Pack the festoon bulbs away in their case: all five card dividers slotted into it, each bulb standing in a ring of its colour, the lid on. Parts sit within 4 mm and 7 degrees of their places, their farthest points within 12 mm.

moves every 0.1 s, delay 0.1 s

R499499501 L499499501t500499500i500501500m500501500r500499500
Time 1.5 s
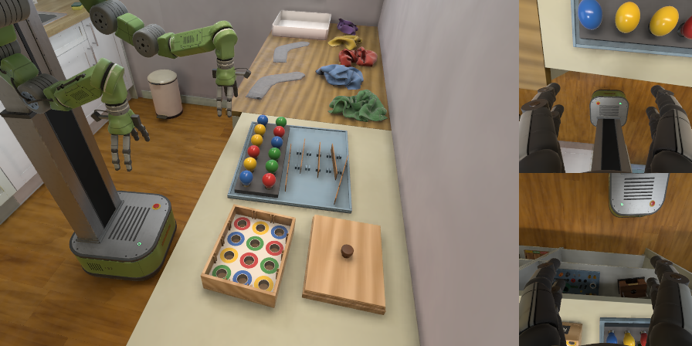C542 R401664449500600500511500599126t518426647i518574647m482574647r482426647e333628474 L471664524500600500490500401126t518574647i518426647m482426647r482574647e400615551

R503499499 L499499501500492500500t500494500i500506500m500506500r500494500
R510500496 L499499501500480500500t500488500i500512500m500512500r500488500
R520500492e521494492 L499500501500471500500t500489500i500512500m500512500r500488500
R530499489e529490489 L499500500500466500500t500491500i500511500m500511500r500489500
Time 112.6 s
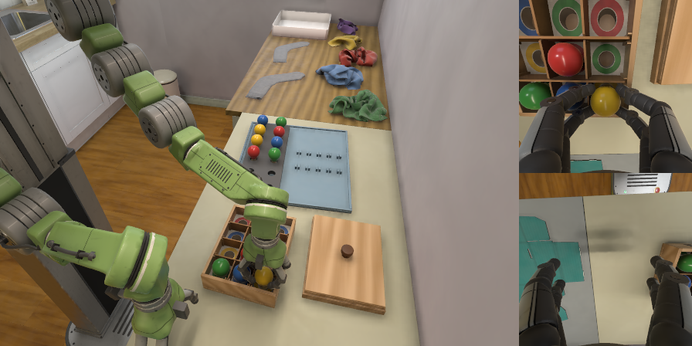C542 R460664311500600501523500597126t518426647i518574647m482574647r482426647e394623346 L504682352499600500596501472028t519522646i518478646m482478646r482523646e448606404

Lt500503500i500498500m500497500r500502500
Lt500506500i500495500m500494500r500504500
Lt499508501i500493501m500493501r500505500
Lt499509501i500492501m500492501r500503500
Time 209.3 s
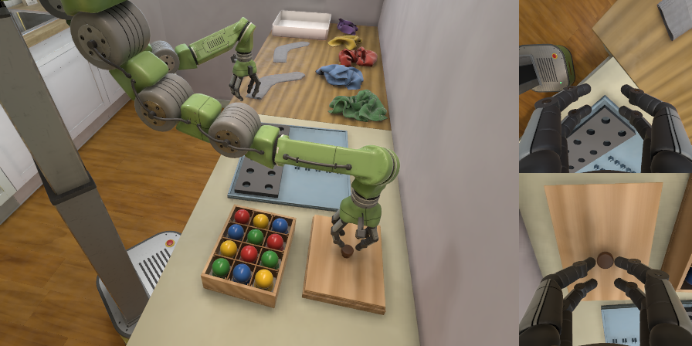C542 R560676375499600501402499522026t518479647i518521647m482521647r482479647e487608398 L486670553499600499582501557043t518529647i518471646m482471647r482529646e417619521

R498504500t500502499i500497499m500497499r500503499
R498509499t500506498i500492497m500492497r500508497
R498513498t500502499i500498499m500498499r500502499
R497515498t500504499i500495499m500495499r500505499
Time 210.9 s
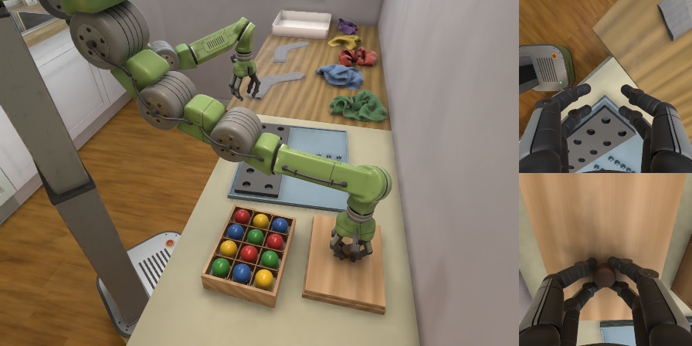C542 R560688374499600500402499522014t518481647i518511648m482507647r482492647e488610397 L486670553499600499582501557043t518529647i518471646m482471647r482529646e417619521

Rt500507497i500489495m500492495r500508495
Rt500508498i500488495m500491495r500509495
Rt500506498i500489496r500510496
hold
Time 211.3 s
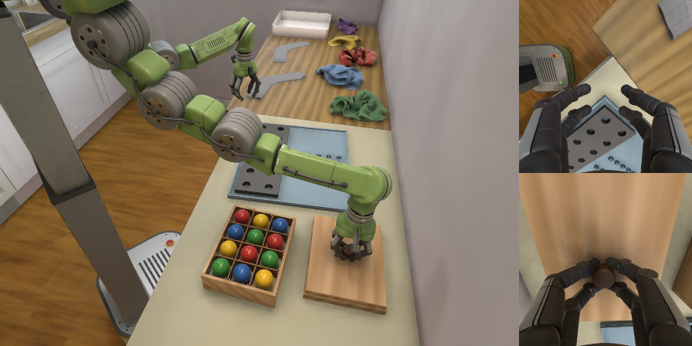C542 R560689374499600501402499522007t518485646i518508646m482505646r482493646e488611397 L486670553499600499582501557043t518529647i518471646m482471647r482529646e417619521

hold
Rt500502500i500493498m500495498r500506498
hold
Rt500503499
Rr500507497
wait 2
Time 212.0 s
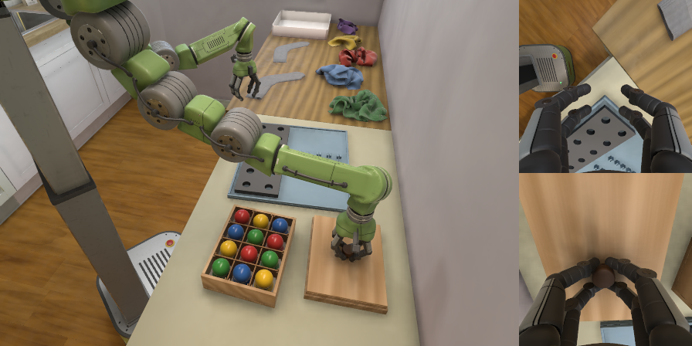C542 R560688374499600501402499522006t519485646i518507646m482505646r482493646e488611397 L486670553499600499582501557043t518529647i518471646m482471647r482529646e417619521

hold
R498498501i500493497m500494497
Rr500508497
Rm500493497
Rt500504499
R498498500i500492497
Rt500505498r500509496
R498496500i500492496
R498493500m500492496
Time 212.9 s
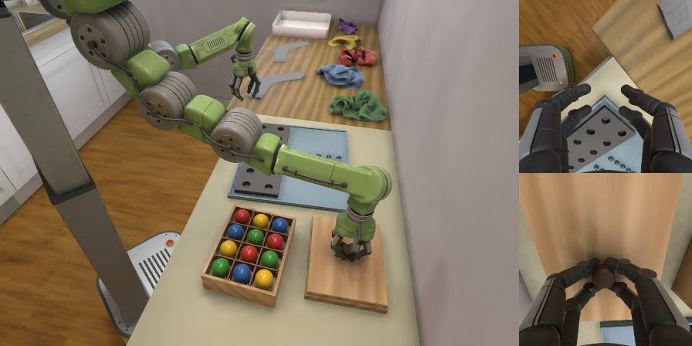C542 R560688374499600501402499522006t519485646i518507646m482505646r482493646e488611398 L486670553499600499582501557043t518529647i518471646m482471647r482529646e417619521

R499488500
R498484500
R497477501
R496470501i500492496
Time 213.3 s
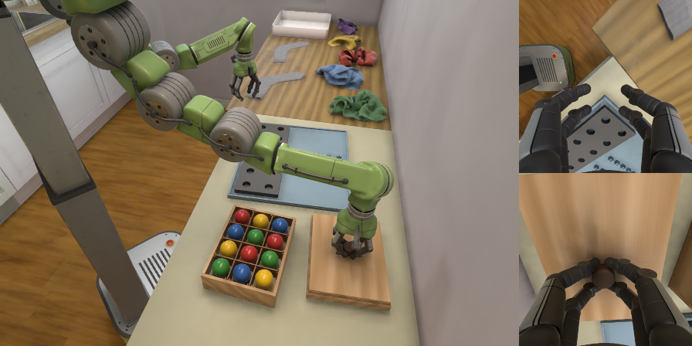C542 R560685374499600501402499522005t519486646i518507646m482505646r482493646e487610398 L486670553499600499582501557043t518529647i518471646m482471647r482529646e417619521

R493464500
R489462500
R480464501
R472470502500501500500e479498505 Le502500500
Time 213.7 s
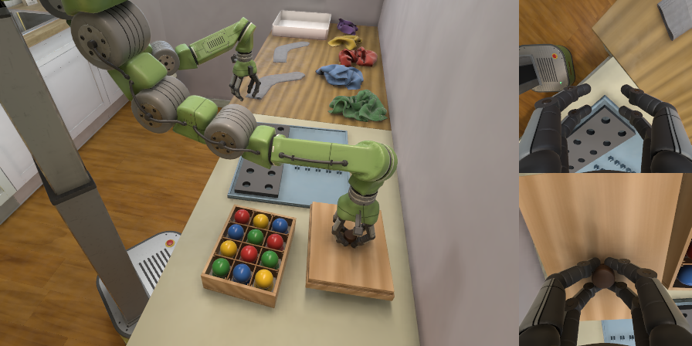C542 R558671374500600501402500522005t519486646i518506646m482505646r482493646e484609399 L486670553499600499582501557043t518529647i518471646m482471647r482529646e417619521

R463482502
R459492502500501501500
R457498502
R457499502500501501500
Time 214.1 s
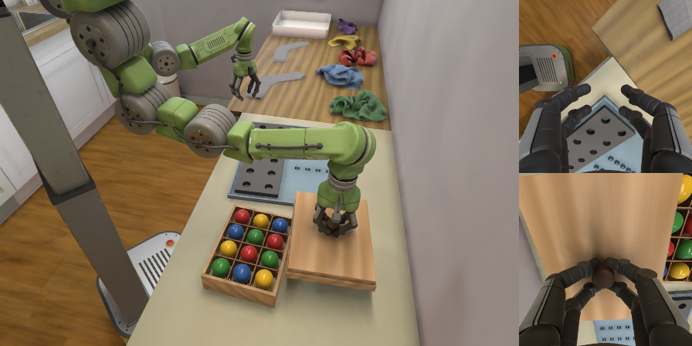C542 R544663375501600500403500523005t519486646i518506645m482505646r482493646e471611401 L486670553499600499582501557043t518529647i518471646m482471647r482529646e417619521

R457500502
R457500503500501501500
R456499503
R456499502500501501500
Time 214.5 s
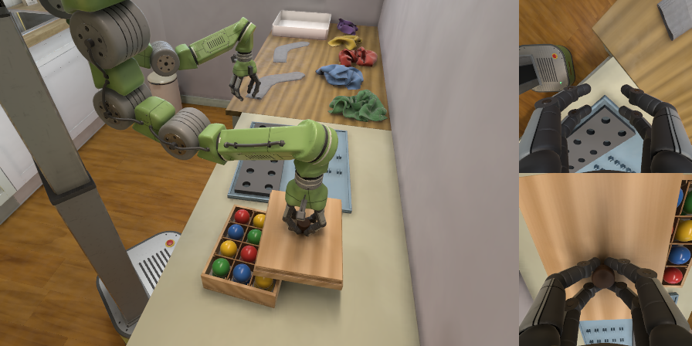C542 R526663375501600500403501524005t519486646i518506645m482505646r482493646e455616405 L486670553499600499582501557043t518529647i518471646m482471647r482529646e417619521

R456499502500502501500
R457500502t500505498i501493498
R460502502
R465505502501501501500
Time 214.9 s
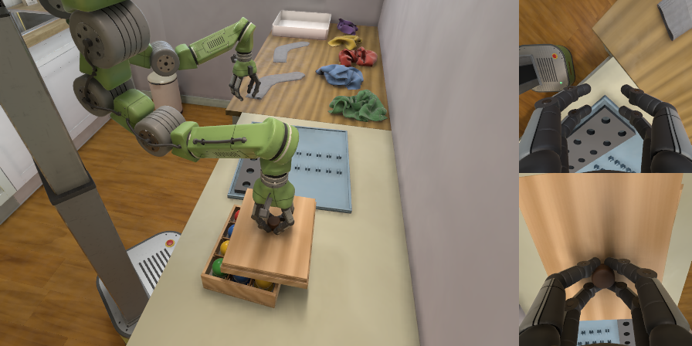C542 R508662376501600500404501526005t519486646i518506645m482505646r482493646e440617411 L486670553499600499582501557043t518529647i518471646m482471647r482529646e417619521

R475508501
R485509501
R493505501
R497501500500500501500
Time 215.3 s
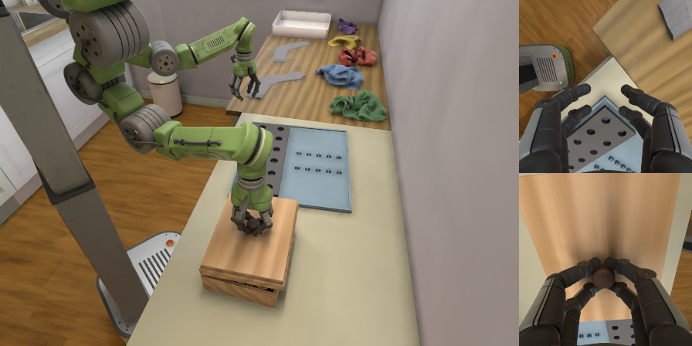C542 R497665377500600500404500527004t519486646i518506646m482505646r482493646e431619415 L486670553499600499582501557043t518529647i518471646m482471647r482529646e417619521

hold
hold
R498504501500502500500
R497510501500504500500
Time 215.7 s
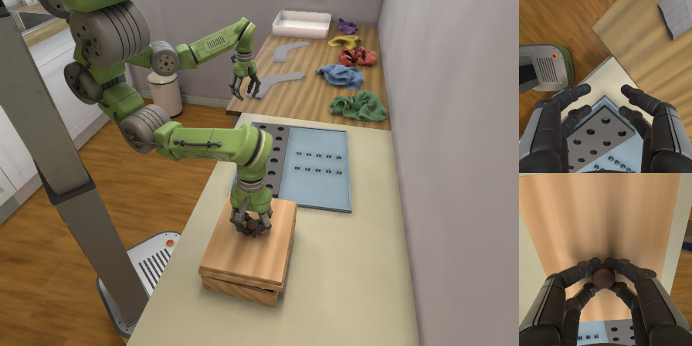C542 R497666377499600500404499527004t519486646i518506646m482505646r482493646e431619415 L486670553499600499582501557043t518529647i518471646m482471647r482529646e417619521

R498512501500504500500
R498511500499504499500
R499509500
R498507500
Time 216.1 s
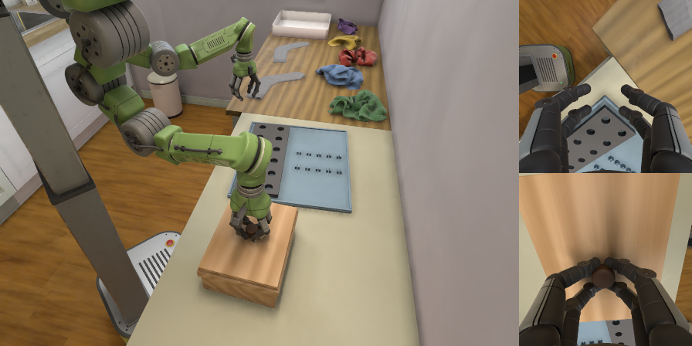C542 R496671377500600500406499533004t519486646i518506646m482505646r482493646e431622415 L486670553499600499582501557043t518529647i518471646m482471647r482529646e417619521

R499506500500500500500i501492497r500510496
R498506501i501493497
R498503501i501492497
R498502500i501492496r500509496
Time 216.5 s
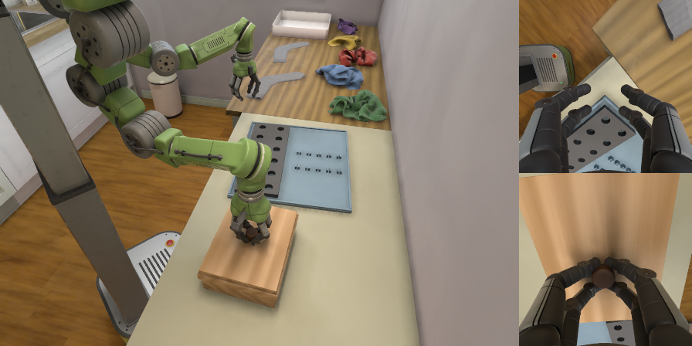C542 R496675377500600500406500533005t519486646i518507646m482505646r482493646e430624415 L486670553499600499582501557043t518529647i518471646m482471647r482529646e417619521

Ri501492496
Ri501493497
Rt500504499i501494498m500494498r500507498
Rt500501499i500498499m500498499r500502499
R498501500t500499500i500501500m500501500r500499500
R498500500t500498500m500501500r500498500
R499498500t500498500i500502500m500502500r500498500
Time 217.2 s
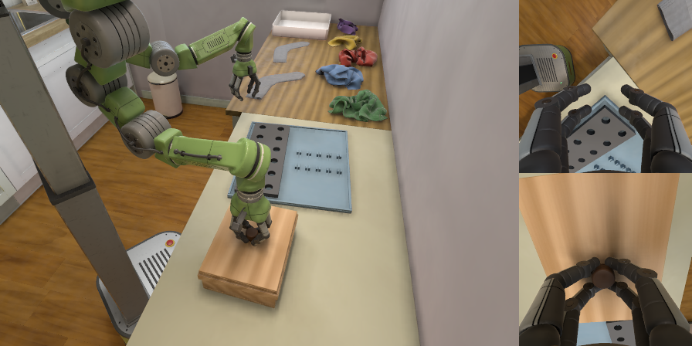C542 R496675377500600500406500533006t519485646i518507646m482506646r482493646e430624415 L486670553499600499582501557043t518529647i518471646m482471647r482529646e417619521

R499493500t500498500i500503500m500503500r500497500
R499485500t500494500i500508500m500507500r500492500
R499474500t500487500i500518500m500516500r500482500
R498466500t499486500i500520500m500515501r500480500
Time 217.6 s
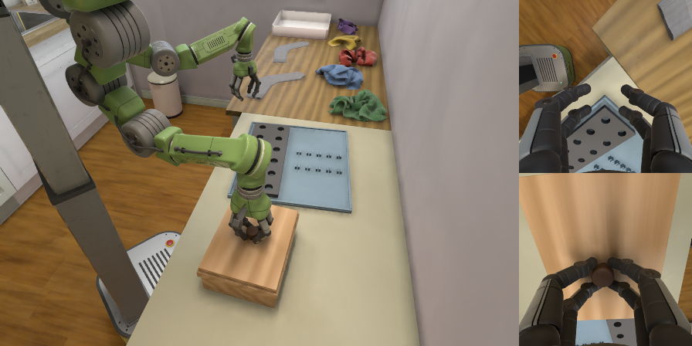C542 R496671377500600500406500533017t519480646i518513646m482511646r482487646e431622415 L486670553499600499582501557043t518529647i518471646m482471647r482529646e417619521

R498465500t499492501i500514500r500486500
R498470500t500500501i500504500r500496500e505489497
R499477500t500505500i500498500m500503500r500502500e505494497
R499485500t500506500
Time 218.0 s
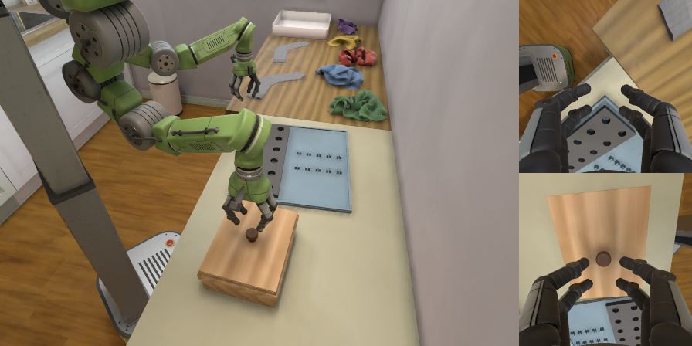C542 R496657377500600500406500533041t518470647i518528646m482524647r482472646e432616414 L486670553499600499582501557043t518529647i518471646m482471647r482529646e417619521

R499493500m500501500
hold
hold
hold
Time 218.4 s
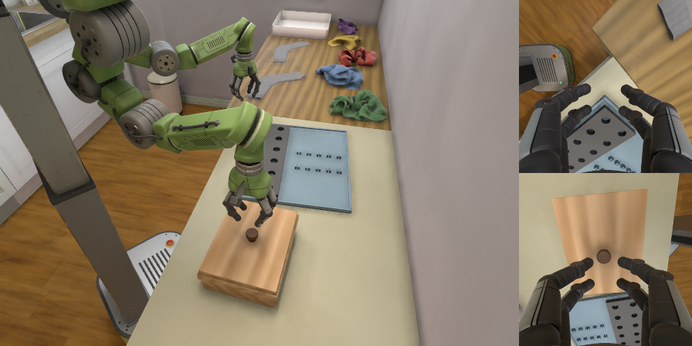C542 R496654377500600500406500533034t518475647i518526646m482525647r482474646e433615414 L486670553499600499582501557043t518529647i518471646m482471647r482529646e417619521

hold
R499499500
hold
hold
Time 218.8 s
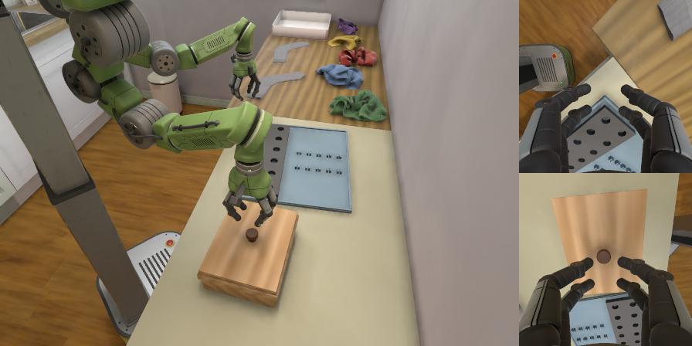C542 R496654377500600500406500533034t518475647i518525646m482525647r482474646e433615414 L486670553499600499582501557043t518529647i518471646m482471647r482529646e417619521

hold
hold
hold
hold
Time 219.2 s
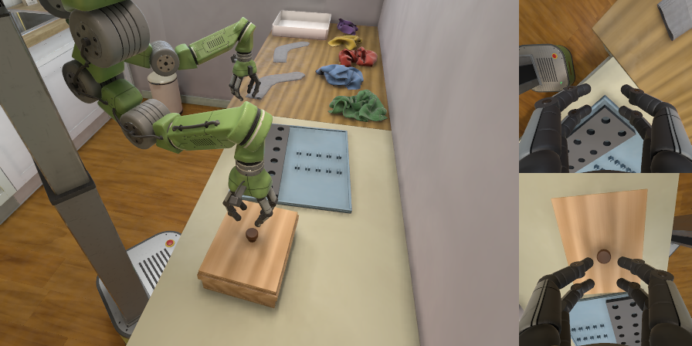C542 R496654377500600500406500533034t518475647i518525646m482525647r482474646e433615414 L486670553499600499582501557043t518529647i518471646m482471647r482529646e417619521

done
